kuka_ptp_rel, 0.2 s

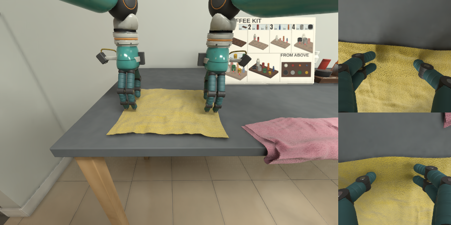R joints 80 34 -64 65 79 -89 -131, 560 -120 882, -2 0 -100, -100 6 2, 65, tips 0 -42 145, 12 41 147, -12 40 147. L joints 92 32 -85 58 -83 79 40, 572 109 883, -3 1 -100, 100 -6 -3, 65, tips 0 42 146, 12 -41 147, -12 -40 147. Torso joints 483. Base. Head 0 32. Camera 198 0 1061, 85 0 -52, 0 -100 0

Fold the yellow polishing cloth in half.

R: PTP_REL {A1 -0.74, A2 -0.50, A3 -0.28, A4 -0.69, A5 -0.54, A6 0.90, A7 -0.38}
R: GRIP(65.5)
L: PTP_REL {A1 -0.83, A2 -0.66, A3 -0.26, A4 -0.80, A5 -0.41, A6 -0.82, A7 -0.30}
L: GRIP(65.5)
